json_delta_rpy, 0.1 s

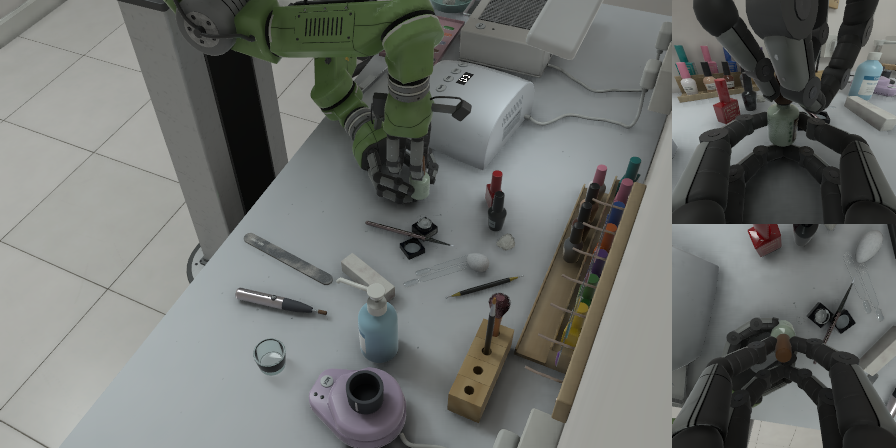R 407 -173 838, 0 1 -100, 24 -97 -1, 10, tips 19 -13 145, 18 13 145, -18 4 145, -18 -5 145. L 418 -167 780, 85 -50 -18, -51 -86 0, 25, tips 18 19 146, 18 -22 146, -18 -5 140, -18 4 140. Camera 745 -928 1619, -37 56 -74, 88 47 -8

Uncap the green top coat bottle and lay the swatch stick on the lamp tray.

{"right": {"grip": 0.00, "index": {"index_x": 0.0, "index_y": -1.4, "index_z": -1.9}, "ring": {"ring_x": 0.0, "ring_y": 0.6, "ring_z": -1.1}}, "left": {"grip": 0.08}}
